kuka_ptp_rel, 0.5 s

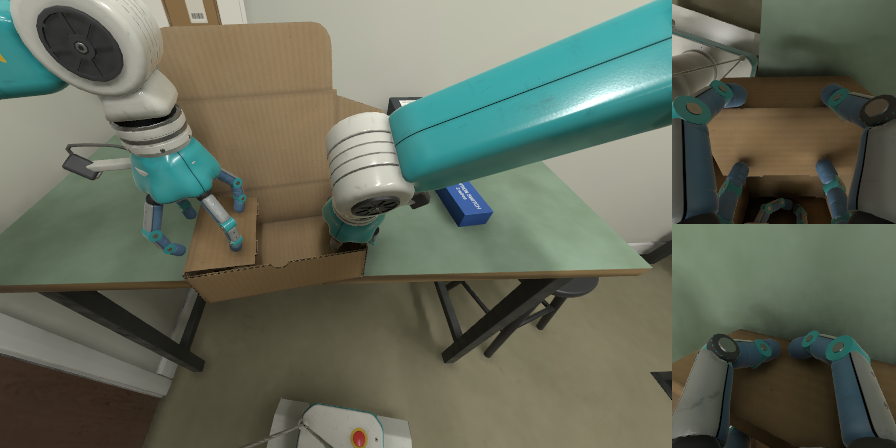R joints 69 10 -99 83 38 -64 -46, 428 28 826, 45 9 -89, -81 47 -36, 12, tips 0 -14 120, 14 0 120, 0 11 119, -11 0 119. L joints 39 47 -57 115 -122 92 130, 353 218 887, -1 1 -100, 46 89 0, 87, tips 0 46 124, 46 0 123, 0 -55 122, -50 0 123. Torso joints 550. Base. Head 8 48. Camera 153 11 1143, 66 9 -74, 14 -99 0

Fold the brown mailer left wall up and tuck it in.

R: GRIP(0.0)
L: PTP_REL {A1 -1.23, A2 -1.56, A3 -1.91, A4 -3.97, A5 -4.03, A6 -3.18, A7 -1.70}
L: GRIP(81.9)
L: SET_thumb({thumb_x 0.0, thumb_y -0.4, thumb_z -0.9})
L: SET_index({index_x -7.1, index_y 0.0, index_z -1.2})
L: SET_middle({middle_x 0.0, middle_y 9.1, middle_z 0.5})
L: SET_ring({ring_x 12.0, ring_y 0.0, ring_z 0.6})
